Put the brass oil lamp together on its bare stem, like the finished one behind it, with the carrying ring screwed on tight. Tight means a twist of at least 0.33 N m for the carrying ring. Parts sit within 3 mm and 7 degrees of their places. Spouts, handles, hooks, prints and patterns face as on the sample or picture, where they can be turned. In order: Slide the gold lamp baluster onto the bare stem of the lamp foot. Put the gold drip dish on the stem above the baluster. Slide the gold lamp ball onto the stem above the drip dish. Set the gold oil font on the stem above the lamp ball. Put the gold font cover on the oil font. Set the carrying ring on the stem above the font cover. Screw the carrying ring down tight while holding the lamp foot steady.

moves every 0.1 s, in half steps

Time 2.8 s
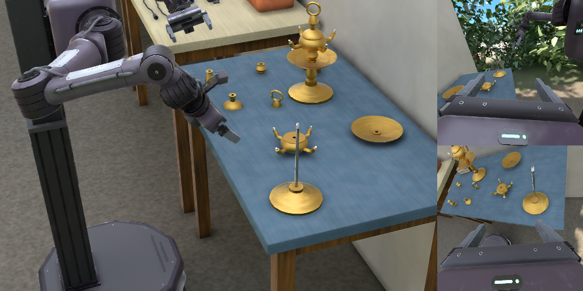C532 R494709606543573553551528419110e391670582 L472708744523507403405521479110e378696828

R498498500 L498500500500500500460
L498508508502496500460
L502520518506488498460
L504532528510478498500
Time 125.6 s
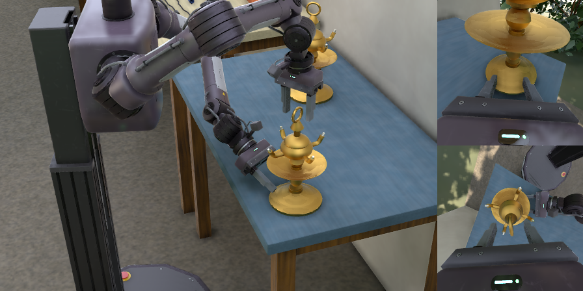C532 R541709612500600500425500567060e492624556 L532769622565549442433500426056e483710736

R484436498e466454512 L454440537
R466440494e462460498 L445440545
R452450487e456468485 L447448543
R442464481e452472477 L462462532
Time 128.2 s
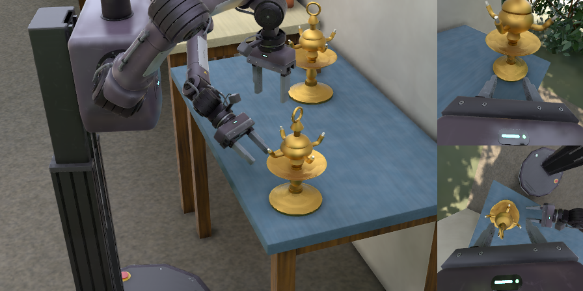C532 R524692607500600499426501567068e475613549 L519754633565549442433500426056e474702750

done
